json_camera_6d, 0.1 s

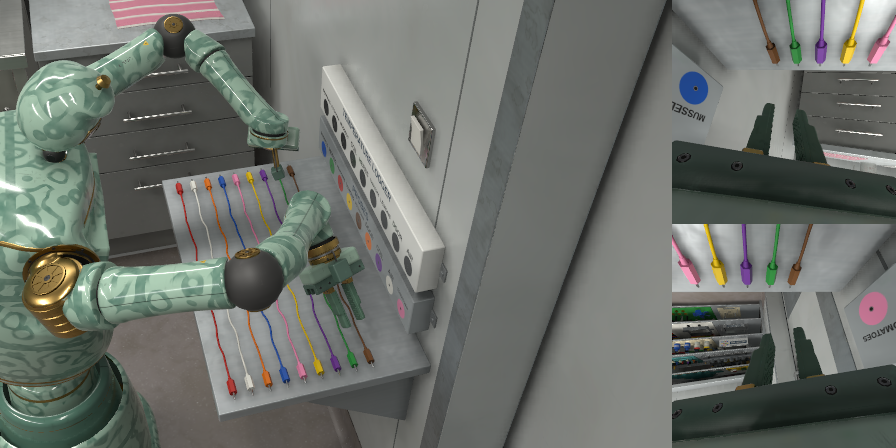R 29 174 1498, 39 91 12, 78 -40 48, 23. L -136 -186 1872, 1 5 100, -100 -8 2, 23. Base. Camera 1269, 5 -72 -69
{"right": {"position": [0.029, 0.174, 1.498], "rotation": [-0.489, 0.095, 0.867, 0.778, -0.403, 0.482], "gripper": 0.023}, "left": {"position": [-0.136, -0.186, 1.872], "rotation": [-0.083, 0.995, -0.049, -0.996, -0.082, 0.017], "gripper": 0.023}, "base": [0.000, 0.000, 0.000]}

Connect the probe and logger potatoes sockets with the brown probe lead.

{"right": {"position": [0.044, 0.194, 1.514], "rotation": [-0.380, 0.068, 0.923, 0.871, -0.310, 0.381], "gripper": 0.023}, "left": {"position": [-0.125, -0.175, 1.897], "rotation": [0.036, 0.999, -0.025, -0.994, 0.033, -0.103], "gripper": 0.023}, "base": [0.000, 0.000, 0.000]}
